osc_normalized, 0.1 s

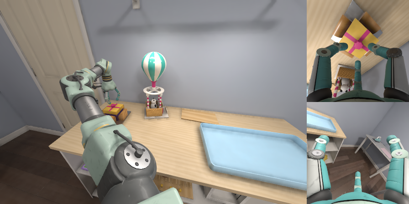R 344 -425 300, 94 31 -13, 31 -95 2, 142, tips 0 -82 147, 71 41 147, -71 41 147. L -10 821 165, -1 6 -100, -60 80 6, 57, tips 0 36 146, 32 -18 147, -32 -19 147. Base. Head 70 29. Camera 52 87 516, 30 82 -49, 94 -34 0

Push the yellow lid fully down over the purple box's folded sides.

[0.000, 0.000, 0.000, 0.000, 0.000, 0.000, -1.00, 0.000, 0.000, 0.000, 0.000, 0.000, 0.000, 0.000, 0.000, 0.000, 0.003, -0.069, 0.079, 0.089, 0.020, -0.028, 0.21, 0.000, 0.000, 0.000, 0.000, 0.000, 0.000, 0.000, 0.000, 0.000, 0.000, 0.000, 0.000, 0.000, 0.000]
